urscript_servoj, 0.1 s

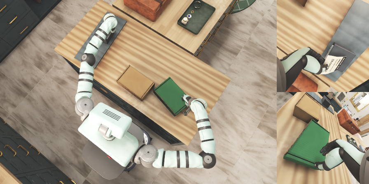R joints 80 80 -70 107 122 -67 4, 487 -237 138, -7 -12 -99, 54 83 -14, 32, tips 12 17 105, 18 62 105, 3 62 105. L joints 81 58 -49 42 93 -108 -62, 626 533 183, 19 82 -55, -9 57 82, 0, tips 13 -34 103, 17 -43 104, 3 -43 105. Torso joints 255. Base. Camera 95 -203 1444, 20 20 -96, 59 -80 -4
servoj([1.4034, 1.3993, -1.2172, 1.8689, 2.1358, -1.1728, 0.0613]) # right
rq_move(153) # right
set_thumb([0.012, 0.017, 0.105]) # right
set_index([0.018, 0.062, 0.105]) # right
set_middle([0.003, 0.062, 0.105]) # right
servoj([1.4192, 1.0074, -0.8584, 0.7258, 1.6222, -1.8838, -1.0872]) # left
rq_move(255) # left
set_thumb([0.013, -0.034, 0.103]) # left
set_index([0.017, -0.043, 0.104]) # left
set_middle([0.003, -0.043, 0.105]) # left
set_torso([0.255])
set_base([0.000, 0.000, 0.0000])

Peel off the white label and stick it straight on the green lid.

servoj([1.4038, 1.4004, -1.2169, 1.8703, 2.1358, -1.1727, 0.0619]) # right
rq_move(155) # right
set_index([0.018, 0.063, 0.105]) # right
servoj([1.3671, 1.0970, -0.8711, 1.0281, 1.7312, -1.9571, -0.9749]) # left
set_thumb([0.014, -0.045, 0.099]) # left
set_index([0.017, -0.037, 0.101]) # left
set_middle([0.004, -0.039, 0.103]) # left
set_base([0.000, 0.000, -0.0001])
